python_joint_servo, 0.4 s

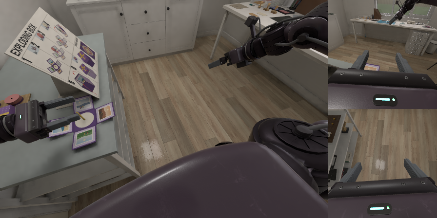R joints 70 121 -59 125 -52 7 -74, 423 -482 138, 68 0 -73, 0 -100 0, 110. L joints 18 65 -12 117 -46 42 -123, 443 119 147, 10 -99 -14, -100 -9 -1, 70. Torso joints 555. Base. Camera 117 -34 455, 51 -27 -82, -46 -89 0
right.servo_j([1.219, 2.106, -1.023, 2.183, -0.915, 0.131, -1.300])
right.gripper.move(0.110)
left.servo_j([0.306, 1.137, -0.210, 2.039, -0.801, 0.726, -2.154])
left.gripper.move(0.070)
torso.move(0.555)
base.move(0.000, 0.000, 0.000)

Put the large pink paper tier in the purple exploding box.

right.servo_j([1.219, 2.106, -1.025, 2.183, -0.913, 0.129, -1.300])
left.servo_j([0.196, 1.170, -0.075, 2.021, -0.775, 0.547, -2.005])
